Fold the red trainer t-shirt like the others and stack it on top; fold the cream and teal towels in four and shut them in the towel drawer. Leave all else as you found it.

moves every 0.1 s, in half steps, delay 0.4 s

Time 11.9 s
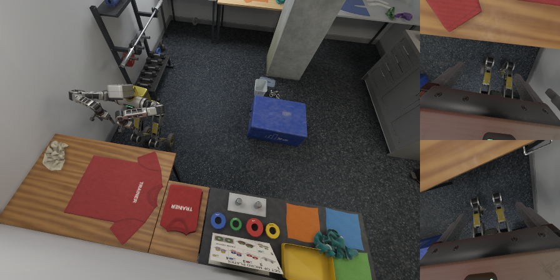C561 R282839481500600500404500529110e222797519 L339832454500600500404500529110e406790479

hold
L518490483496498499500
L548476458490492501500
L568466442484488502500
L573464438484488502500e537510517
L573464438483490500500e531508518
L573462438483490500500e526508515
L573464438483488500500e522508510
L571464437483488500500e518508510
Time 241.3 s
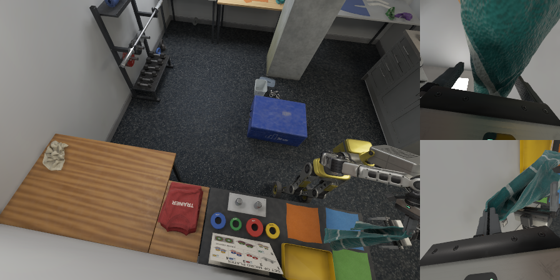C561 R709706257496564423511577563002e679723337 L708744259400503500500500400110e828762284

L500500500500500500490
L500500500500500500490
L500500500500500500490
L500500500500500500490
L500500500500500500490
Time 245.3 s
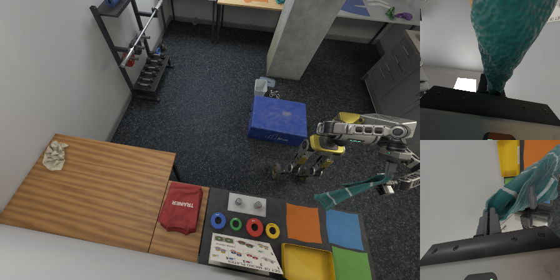C561 R719706323496564423511577563002e689723402 L718744325400503500500500400006e838762350

B489500500
hold
hold
hold
hold
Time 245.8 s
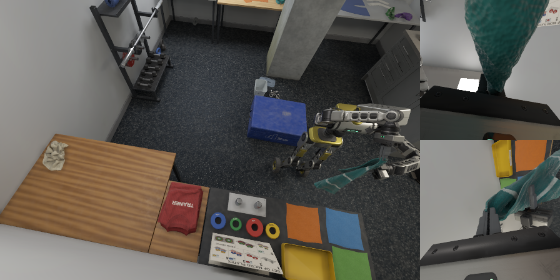C561 R722706339496564423511577563002e691723417 L721744341400503500500500400006e840762365

hold
hold
hold
hold
hold
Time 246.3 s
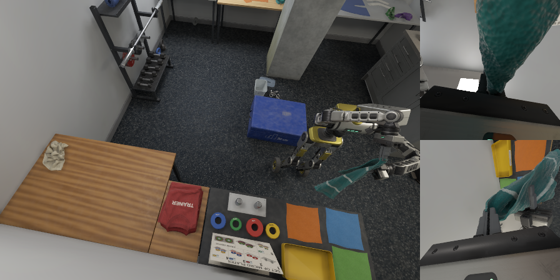C561 R722706338496564423511577563002e691723418 L721744341400503500500500400006e840762365

R500502500 L500504500
R500514500e500514500 L500514500e500514500
R500532500e502532501 L500530500e500532500
R498544499e500544500 L500544500e500544500
R500550500e493548500 L500552500e501550498
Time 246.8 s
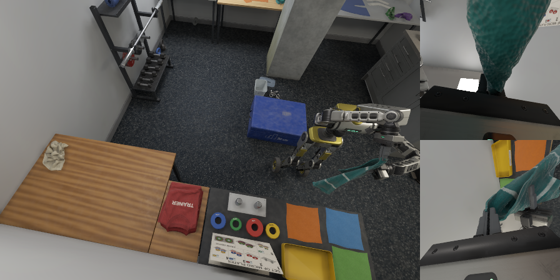C561 R722706338496564423511577563002e691723418 L721745341400503500500500400006e840762366

R500550500e493546500 L500552500e501548498
R500546500e497544501 L500546500e501544498
R500542500e500542500 L500542500e500542500
R502536501e504540501 L500536500e500540500
R500524500e513532499 L500524500e499530502
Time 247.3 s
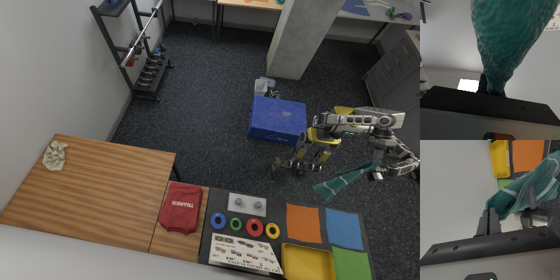C561 R722717338496564423511577563002e691732418 L721755341400503500500500400006e841771365

Le499514502
hold
hold
hold
hold
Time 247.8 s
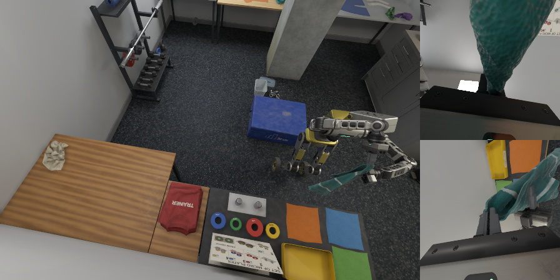C561 R722726338496564423511577563002e691743418 L721764340400503500500500400006e841782366

hold
hold
B500500496
B500500489
B500500482
